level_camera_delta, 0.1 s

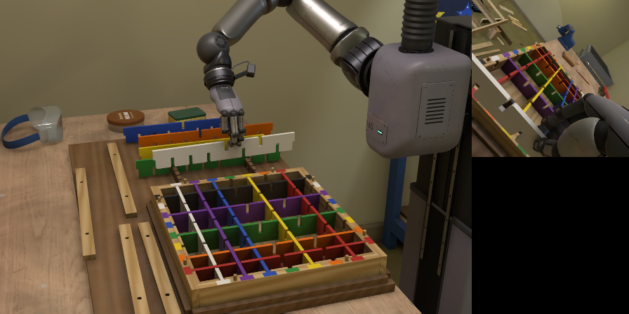R -4 497 1222, 3 100 -7, 29 -7 -95, 1, tips 12 33 104, 20 46 105, 5 47 105, -8 29 52. Base. Camera 636, 0 40 92, 100 0 0

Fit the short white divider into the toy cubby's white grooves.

R524502430500500500499t502519491i498490496m499491496r500500500 B500500500
